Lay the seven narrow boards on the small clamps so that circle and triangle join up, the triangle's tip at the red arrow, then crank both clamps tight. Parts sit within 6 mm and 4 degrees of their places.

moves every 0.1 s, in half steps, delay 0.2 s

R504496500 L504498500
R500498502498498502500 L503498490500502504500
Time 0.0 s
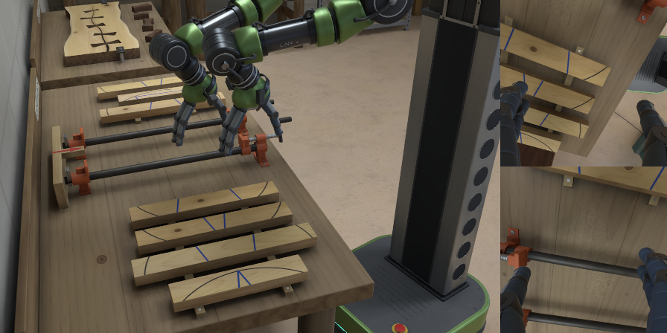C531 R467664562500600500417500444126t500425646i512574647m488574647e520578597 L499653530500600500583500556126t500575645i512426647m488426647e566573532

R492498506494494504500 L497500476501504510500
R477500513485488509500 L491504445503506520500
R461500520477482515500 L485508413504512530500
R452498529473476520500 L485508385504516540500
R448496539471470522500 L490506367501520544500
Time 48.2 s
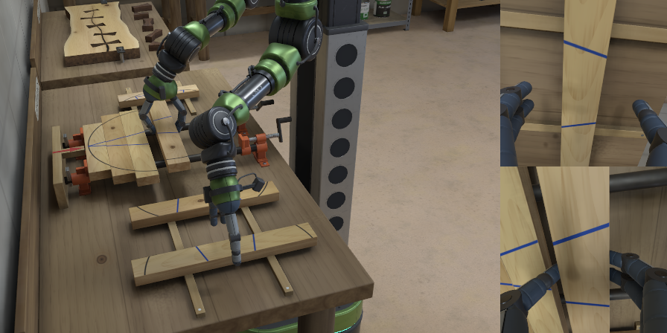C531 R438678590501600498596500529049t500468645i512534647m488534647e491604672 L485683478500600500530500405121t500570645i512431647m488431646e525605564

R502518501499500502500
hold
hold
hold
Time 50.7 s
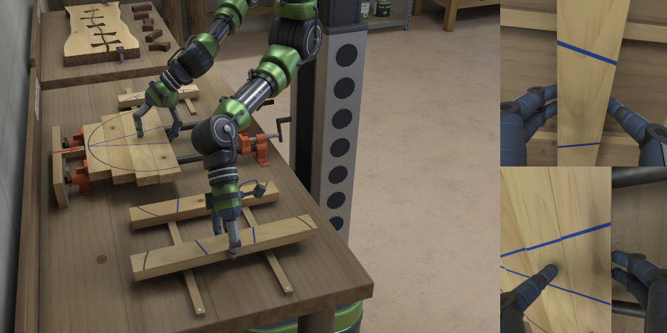C531 R431679588475596490592527528064t500460645i512540646m488541646e491604675 L485685478500600500530500405049t500532645i512466647m488466647e525604564

Rm500497500 L501484503t500476493i500520495m500521495
hold
Ri500497500
Rm500496500
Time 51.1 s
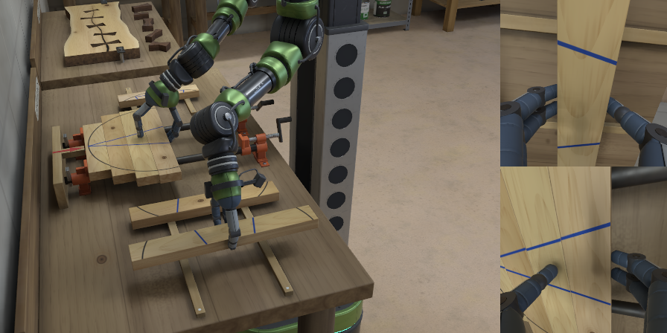C531 R432679588474596490592527528063t500460645i512540646m488540646e491604675 L485681478500600500530500405049t500532645i512466646m488466647e526604565

R499496502t500495501i500501501m500501501 L499494502
R499482502t500487500i500511501m500511501 L492486504
R499466504t500479500i500523500m500523500 L480472510502500501500
R499444515501506498500t500475500i500527499m500527499 L462454525
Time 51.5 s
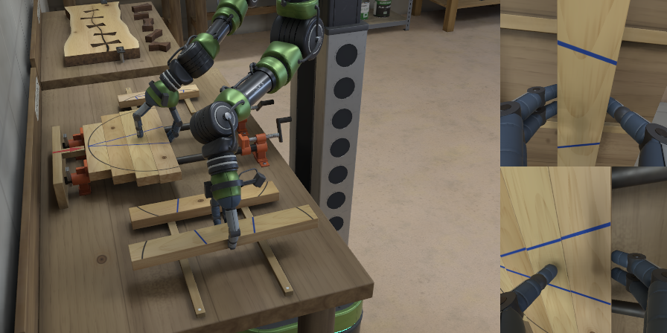C531 R431679588474596490592527528070t500455646i512543647m488543647e492604675 L485681478500600500530500405049t500532645i512466646m488466647e526604565

R498432531501514496500i500519499m500519499 L448440544504500501500
R496440558502526494500i500510499m500510499 L435440563506500502500
R492458582503536491500 L429448574508500502500
R490478600502546488500 L426464579508500502500
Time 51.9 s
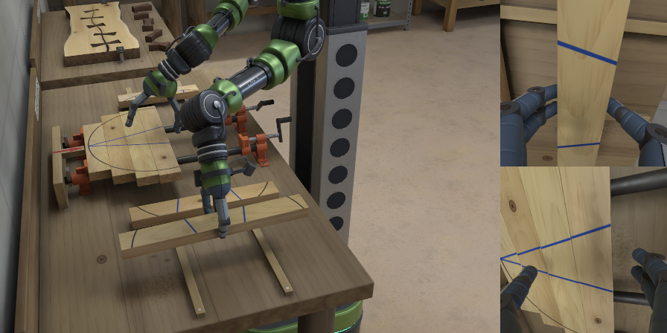C531 R431670591475597492594526523120t500431646i512568647m488568647e493603678 L478673483499600501530501405049t500532645i512466646m488466647e527604565

R487490609502550486500 L426480579508500502500
R487496611501552485500 L426490579509502503500
R486498613501552485500 L428496579509506503500
R488498614500552487500 L433496581509518503500
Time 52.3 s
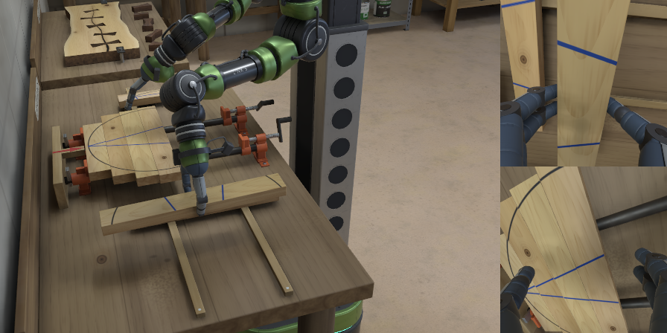C531 R429667607481598498598519499121t500430646i512569647m488569647e498602683 L466669495498600505530505405049t500532645i512466646m488466647e528604563

R488500614500552487500 L443496584509530503500
R488500614498552487500 L456496589509540503500
R488500614496552486500 L466496592509544503500
R488498614496552486500 L471498594509548503500
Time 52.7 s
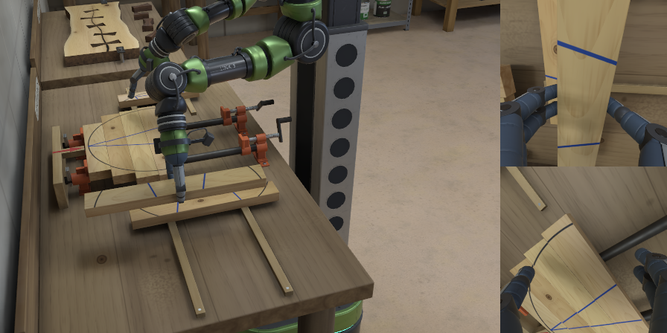C531 R426667625489599502595511471121t500430646i512569647m488569647e505601684 L456669508498599510517510402049t500532645i512466646m488466647e529604562

R488498614496552488500 L473496594509548503500
R488498614496552488500 L473496594508550501500
R486498613493552489500 L475498595508550501500
R488500614493552489500 L479496596506550500500
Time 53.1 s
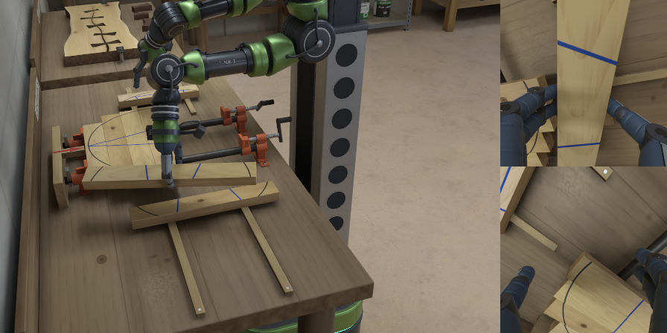C531 R424667642497600500584503446121t500430646i512569647m488569647e512600680 L451669523501599515492515401049t500532645i512466646m488466647e533604562

R487502616493552489500 L485496598504550499500
R487510616492552491500 L493496599504548501500
R487524616490552491500 L502498602502548501500
R487544616490552492500 L506498603502548501500
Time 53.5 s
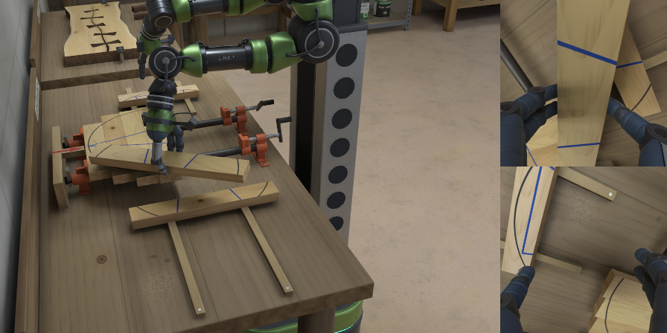C531 R422668660503600496565495424121t500430646i512569647m488569647e515600670 L448669538506599516466517408049t500532645i512466646m488466647e536604560

R488560614490552492500 L507496606502550501500
R489562604491548495500 L509496606502550501500
R492556588491540495500 L509498606502550501500
R496540562495528496500 L509498606502550501500t500477494
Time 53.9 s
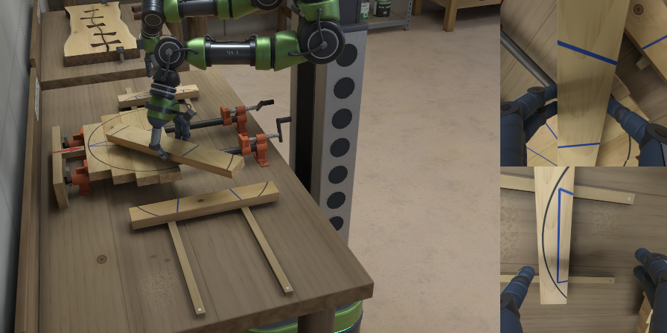C531 R420676677505599488542487410121t500430646i512569647m488569647e509602661 L449669554510599514443517420049t500532645i512466646m488466647e539603557

R499522535 L509498606502550501500
R501510517 L509496606502548501500
L510496604502548501500
L510496604502548501500
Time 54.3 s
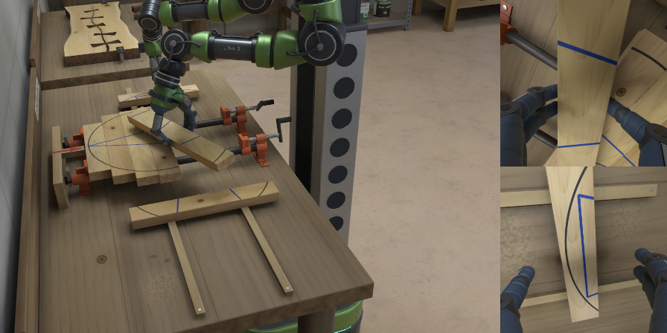C531 R419681685505599485530484406121t500430646i512569647m488569647e504603659 L450669571513599511423517438049t500532645i512466646m488466647e539603553

L508498604501548503500
L507508593499544510500i500519496m500520495
L508520578494536519500
L508540553492524525500
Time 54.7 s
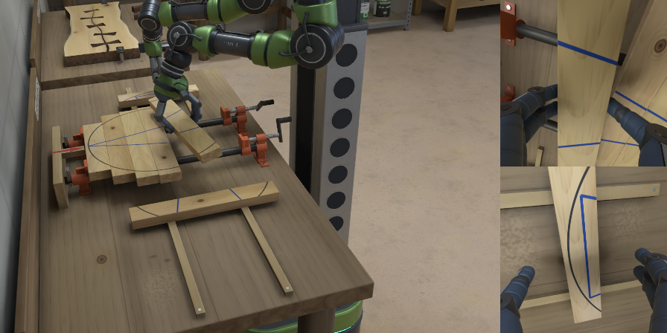C531 R419681685505599485530485406121t500430646i512569647m488569647e504603659 L451670587514599507410516460049t500532645i512466646m488466647e536603550

R503498499 L507556530491514527500
L506558513496506520500
L505552504
L502534501
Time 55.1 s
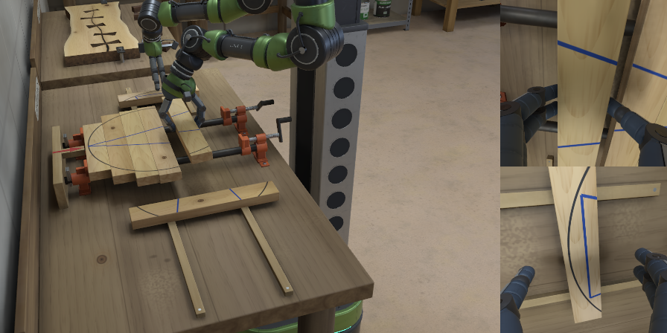C531 R419681685505599486530485406121t500430646i512569647m488569647e504603659 L452677593502600502405502469049t500532645i512466646m488466647e535603548

L502520501
hold
L502502501
hold
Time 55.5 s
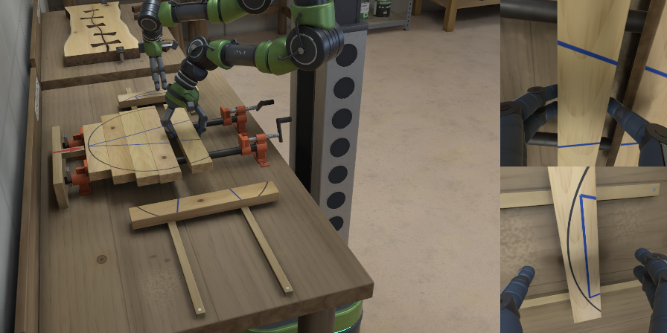C531 R419681685505599486530485406121t500430646i512569647m488569647e504603659 L452682593500600502405501470049t500532645i512466646m488466647e535603548

hold
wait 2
L502498501498500506500t500488497i500510498m500510498
L504496501496500513500t500501500i500501500m500501500
L508490501492500525500t500501500i500498500m500499500
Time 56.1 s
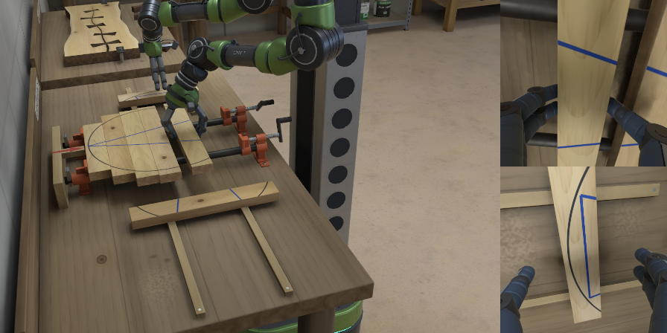C531 R419681685505599486530485406121t500430646i512569647m488569647e504603659 L452682593499600502405500469049t500532645i512466646m488466647e535603548

L510484501488500536500t500502500i500497500m500497500
L508482502487500540500t500502500i500496500m500496500
L504482501490502537500t500505500i500495500m500495500
L494488500494502525500t500506500i500497500m500497500
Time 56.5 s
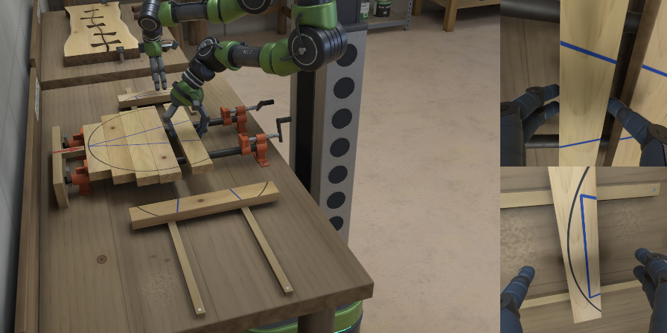C531 R419681685505599486530485406121t500430646i512569647m488569647e504603659 L452681593484599496406484470055t500536645i512463646m488464647e536602543

L483492494t500504500
L472498491498500506500
L462498488
L463500490
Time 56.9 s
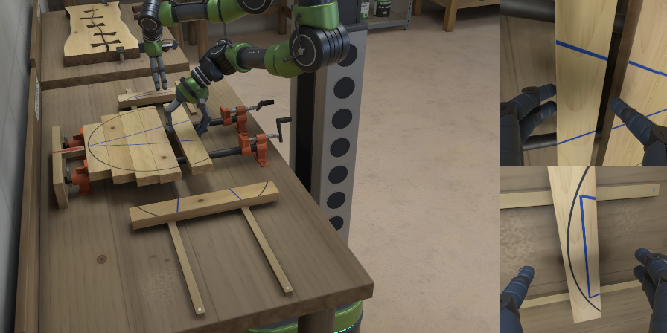C531 R419681685505599486530485406121t500430646i512569647m488569647e504603659 L450679593473596494408473471064t500541645i512459646m488459647e536602542

L471500493i500502500m500502500
L482500496
hold
Li500503500m500503500
